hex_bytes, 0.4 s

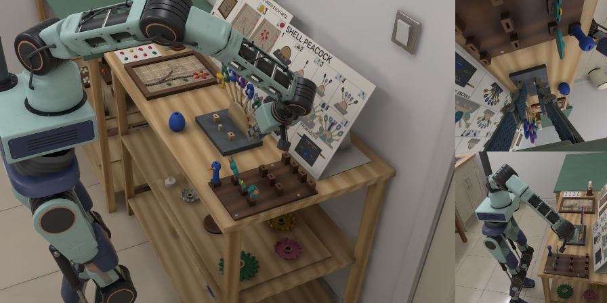R 101 940 1303, -27 78 56, -90 0 -43, 20. Base. Camera 1066, 1 61 79, 100 -2 0

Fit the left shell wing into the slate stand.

8689F87C180DB8A7F5DAE800800800
